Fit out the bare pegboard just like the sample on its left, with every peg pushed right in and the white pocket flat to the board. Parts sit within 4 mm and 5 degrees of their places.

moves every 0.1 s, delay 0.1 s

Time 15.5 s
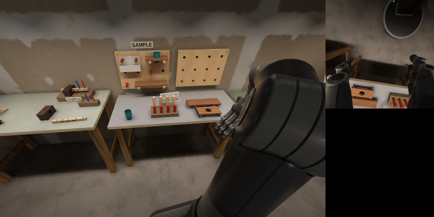C539 R591619361500600500403500477152t500408676i530590678m500590678r470590678e538529280 E487538

hold
R500499500
R500496500e500496500
R500491500e500491500
R500487500e500487500
R500484500e500483500
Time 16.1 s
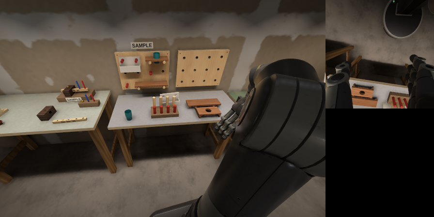C539 R591619361500600500403500477152t500408676i530590678m500590678r470590678e538528280 E487538

R500481500e500480500
R500478500e500479500
R500474500e499479499
R500475500e499480499
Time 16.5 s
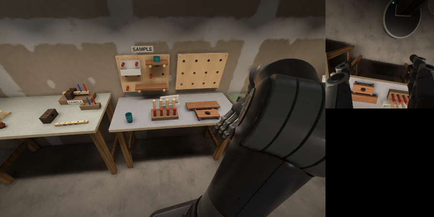C539 R591618361500600500403500477152t500408676i530590678m500590678r470590678e538528280 E487538

R500479500e500480500
R500481500e500480500
R500481500e500480500
R500480500e500480500
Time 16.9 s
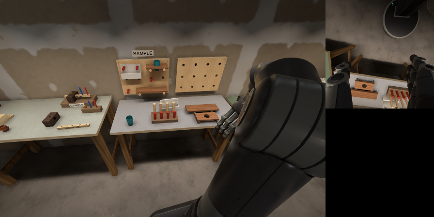C539 R591617361500600500403500477152t500408676i530590678m500590678r470590678e538529280 E487538

R500480500e500480500
R500480500e500480500
R500480500e500480500
R500481500e500480500
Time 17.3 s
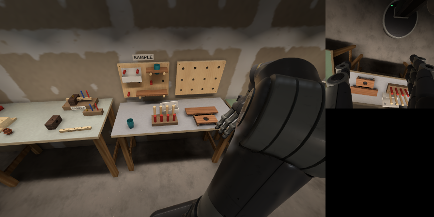C539 R591617361500600500403500477152t500408676i530590678m500590678r470590678e538529280 E487538

R500480500e500480500
R500480500e500480500
R500479500e500480500
R500480500e500480500
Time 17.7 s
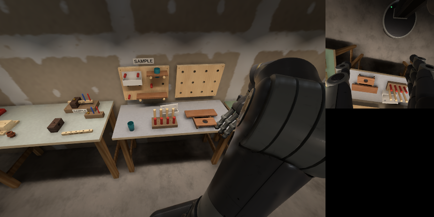C539 R591617361500600500403500477152t500408676i530590678m500590678r470590678e538528280 E487538

R500481500e500480500
R500481500e500480500
R500480500e500480500
R500481500e500480500
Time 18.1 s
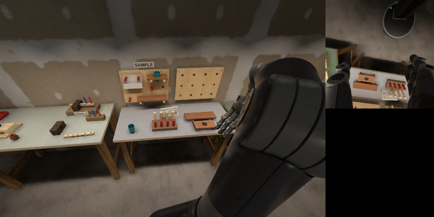C539 R591617361500600500403500477152t500408676i530590678m500590678r470590678e538529280 E487538

R500481500e500480500
R500481500e500480500
R500479500e500480500
R500479500e500480500
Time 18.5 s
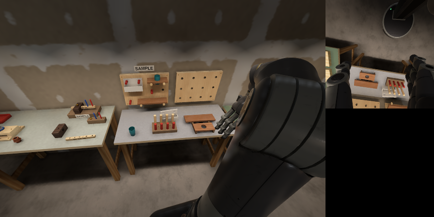C539 R591618361500600500403500477152t500408676i530590678m500590678r470590678e538528280 E487538

R500480500e500480500
R500480500e500480500
R500480500e500480500
R500481500e500480500
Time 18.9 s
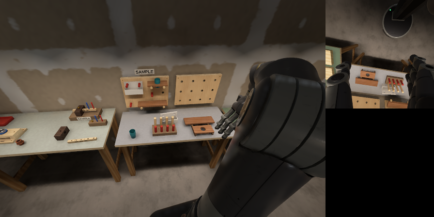C539 R591617361500600500403500477152t500408676i530590678m500590678r470590678e538528280 E487538

R500483500e501480500
R500487500e501481501
R500491499e500487501
R500495500e500494500
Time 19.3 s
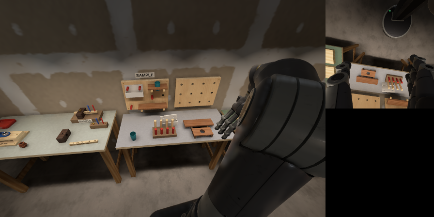C539 R591619361500600500403500477152t500408676i530590678m500590678r470590678e538529280 E487538

R500498500
hold
hold
hold
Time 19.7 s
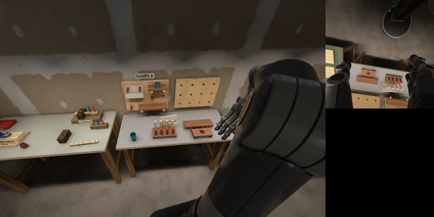C539 R591619361500600500403500477152t500408676i530590678m500590678r470590678e538529280 E487538

B502500493
B507500481
B512500466
B516499453
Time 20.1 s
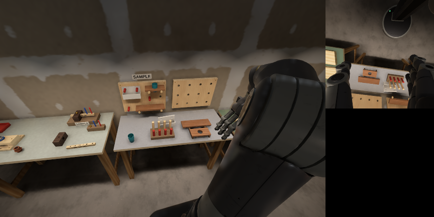C539 R591619361500600500403500477152t500408676i530590678m500590678r470590678e538529280 E487538

R501500500 B519499442
B522499436
B523498431
B524498428
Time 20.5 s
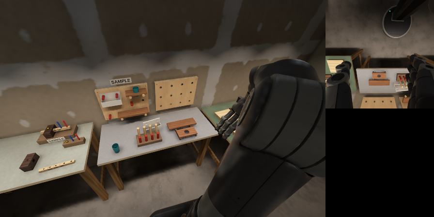C539 R592619360500600500403500477152t500408676i530590678m500590678r470590678e538529279 E487538

R501500500 B523498432
B522499438
B519499445
B515499454
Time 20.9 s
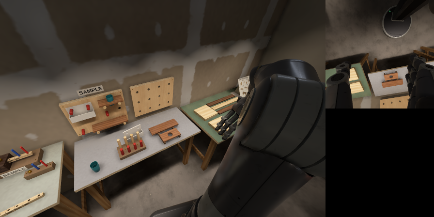C539 R592619360500600500403500477152t500408676i530590678m500590678r470590678e538529279 E487538

B511499467
R499499499 B507500481
B504500494
R498500500 B508500499
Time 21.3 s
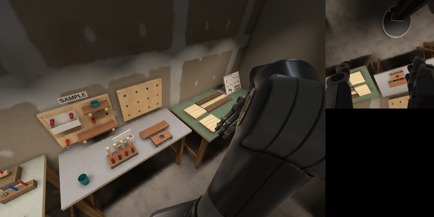C539 R591619361500600500403500477152t500408676i530590678m500590678r470590678e538529280 E487538

B519500498
B531500496
B541499495
B549499494
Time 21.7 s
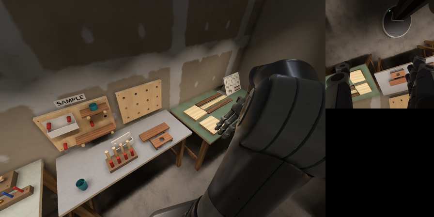C539 R591619361500600500403500477152t500408676i530590678m500590678r470590678e539529277 E487538

B555500495
B560500494
B564499491
B565499491
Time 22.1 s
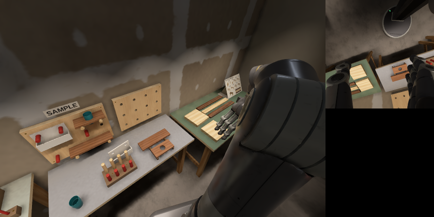C539 R591619361500600500403500477152t500408676i530590678m500590678r470590678e538529280 E487538

B563499493
B559500493
R500499499 B554500494
B547500494
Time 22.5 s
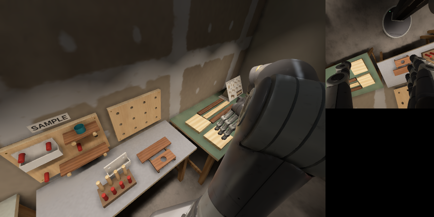C539 R591619361500600500403500477152t500408676i530590678m500590678r470590678e538529280 E487538

B538500494
B528500496
B517500497
hold
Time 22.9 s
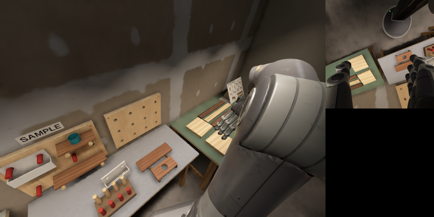C539 R591619361500600500403500477152t500408676i530590678m500590678r470590678e538529279 E487538

hold
B500500500
E510503
E535510
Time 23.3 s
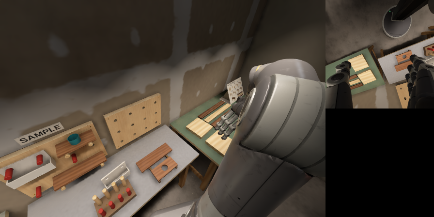C539 R593619360500600500403500478152t500408676i530590678m500590678r470590678e539529280 E487538

E568519
E598528
E614533
E613533
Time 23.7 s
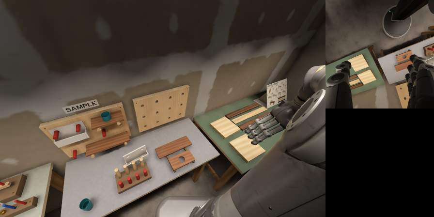C545 R633617319500600500401500514152t500408676i530590678m500590678r470590678e554527263 E508544

E595527
E562518
hold
hold
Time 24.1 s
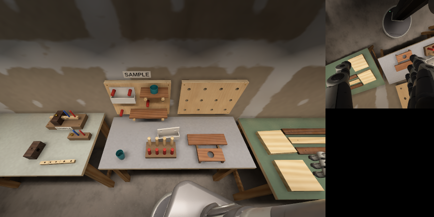C551 R654615270500600500411500546152t500408676i530590678m500590678r470590678e562525243 E528550

hold
hold
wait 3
Ri500504498r500504498
Ri500515493r500515493
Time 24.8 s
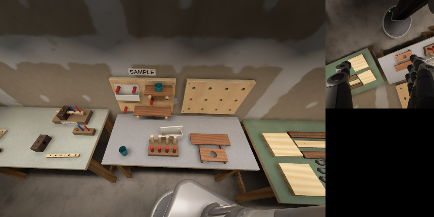C551 R655615268500600500412500547152t500408676i530591678m500590678r470591678e562525243 E528550

Ri500524487r500524487
Ri500527483r500527483
Ri500520485r500520485
hold
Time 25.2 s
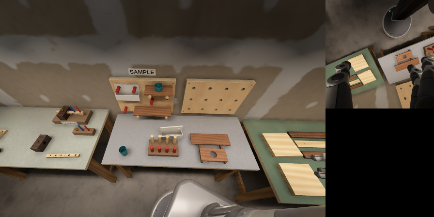C551 R655615269500600500412500547152t500407676i530620661m500590678r470620661e562525243 E528550

hold
hold
R495503503500502500500t500503500m500498500
R489507508500505500500t500511500m500489500
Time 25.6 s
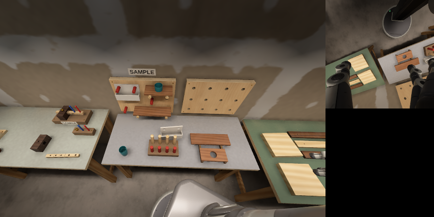C551 R653616270500600500413500549152t500410676i530624657m500588678r470624657e561525243 E528550

R481513514500509500500t500512500m500488500
R474518519500512500500t500510499m500490499
R468522524500515500500t500508499m500490499
R464524526500516500500t500507500m500489500
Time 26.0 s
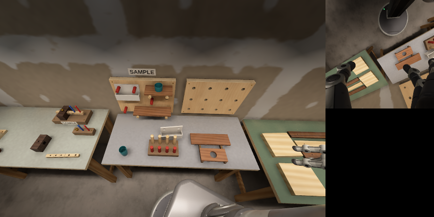C551 R641625279500600500424500566126t500423676i530624657m500572678r470624657e555524243 E528550

R463524526500516500500t500507500m500488500
R463524526500517500500t500507500m500488500
R464525527500517500500t500507500m500488500
R464525527501517501500t500508500m500488500
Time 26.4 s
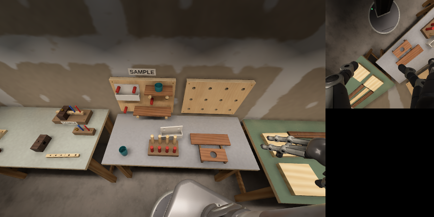C551 R627635289501600499441501581106t500430676i530624657m500559678r470624657e550524243 E528550

R464525527501517501500t500508499m500488500
R464525526501517500500t500509499m500488500
R463525526501517500500t500509500m500488500
R463524527501517500500t500510500m500488500
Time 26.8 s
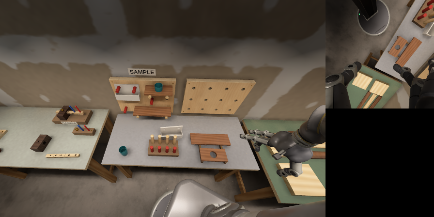C551 R610646301500600499465501594083t500439676i530624657m500545678r470624657e549524244 E528550

R464525527500517500500t500510500m500488500
R464525527501517501500t500510500m500495500
R464525527501517501500t500512500m500495500
R464525526501517500500t500512500m500496500
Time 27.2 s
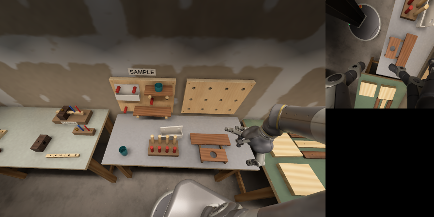C551 R594657313500600499491501600061t500451676i530624657m500535678r470624657e554525249 E528550

R464525527501516500500t500512500
R464524527501517500500t500512500
R464524527501517500500t500506499i500498502m500488497r500498502
R464525527501517501500t500503500i500501500m500499500r500501500e519510529
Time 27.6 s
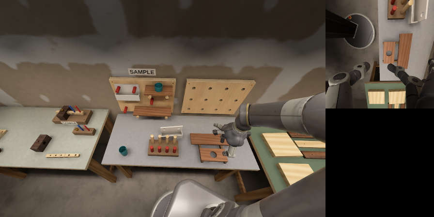C551 R577669325501600499517501599043t500463676i530624657m500529678r470624657e562527260 E528550

R464525527501517501500t500505499i500500501m500495499r500500501e516512533
R464525527501517500500t500503500i500501500m500505501r500501500e509513536
R463525527501517500500m500504501
R463525526501517500500
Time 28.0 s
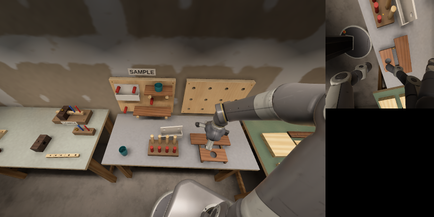C551 R559681338500600499545501589040t500467675i530624657m500530678r470624657e567533276 E528550

R464525526501517500500
R464525527501517500500
R464524527501517500500
R464524526501517500500
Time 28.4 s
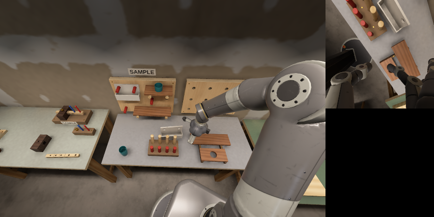C551 R543693350500600499567501574041t500467675i530625657m500531678r470625657e561542294 E528550

R464525526501517500500
R464525526501517500500
R466525525501516500500
R470525522501514500500
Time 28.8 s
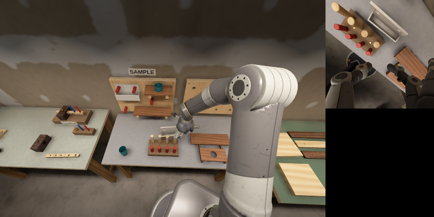C551 R527704362500600499584500555041t500467675i530625657m500531678r470625657e549553308 E528550

R478524517501511500500
R486521511501507500500
R493516505
R498510501501501500500
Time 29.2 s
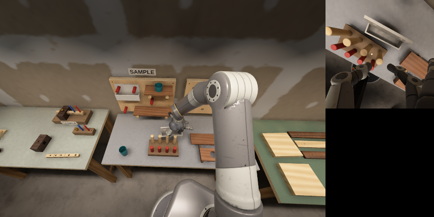C551 R521713366500600499588500547041t500467675i530625657m500531678r470625657e543561316 E528550

R500505500
hold
hold
hold
hold
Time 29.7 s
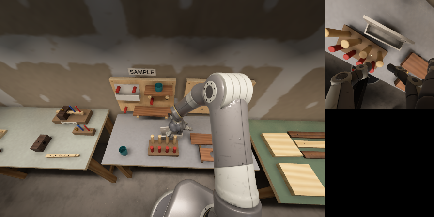C551 R521714366500600500588500547041t500467675i530625657m500531678r470625657e542562316 E528550

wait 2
R501504499t500504500m500495500
R502510498
R502517498t500504500m500495500e503511509
R502522499t500504500m500495500e502515511
